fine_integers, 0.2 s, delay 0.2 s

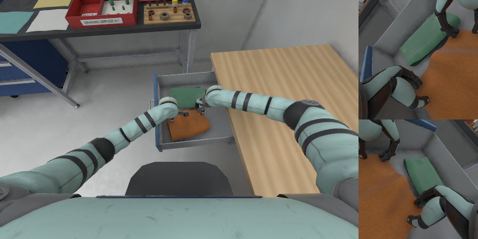R 488 -117 688, -27 -7 -96, 88 39 -27, 28, tips 13 19 104, 18 60 106, 4 59 105. L 446 41 683, -28 -3 -96, -95 -13 28, 28, tips 13 -19 104, 18 -60 105, 3 -59 105. Base. Head 0 57. Camera 126 -1 1346, 43 0 -90, 0 -100 0
48835,-11734,68760,-16030,-24554,3034,2794,1291,1896,10408,1765,5976,10578,383,5923,10493,44608,4064,68318,22049,-19220,-2850,2822,1277,-1871,10401,1765,-5980,10515,346,-5926,10494,0,0,0,-1,9985

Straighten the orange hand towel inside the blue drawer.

48833,-11796,67815,-16035,-24550,3032,2810,1303,1868,10413,1763,5972,10580,382,5939,10499,44645,4021,67461,22047,-19214,-2851,2814,1291,-1868,10398,1762,-5986,10513,342,-5984,10499,1,3,6,7,9985
